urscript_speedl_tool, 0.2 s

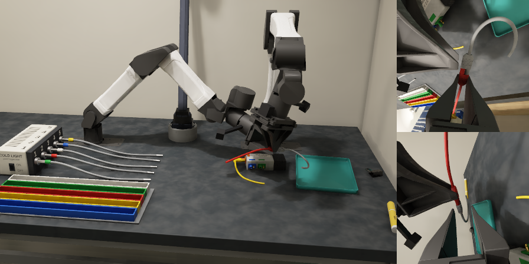R 198 468 1106, 65 23 -72, -32 95 0, 32. L 197 452 1071, -31 95 -3, 58 16 -80, 16. Camera 575, 0 36 93, 100 0 0

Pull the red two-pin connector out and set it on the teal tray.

speedl(in_tool([-0.021, -0.026, 0.074, 0.11, 0.06, -0.03]), a=5) # right
rq_move(147) # right
speedl(in_tool([0.000, 0.000, 0.000, 0.00, 0.00, 0.00]), a=5) # left
rq_move(235) # left
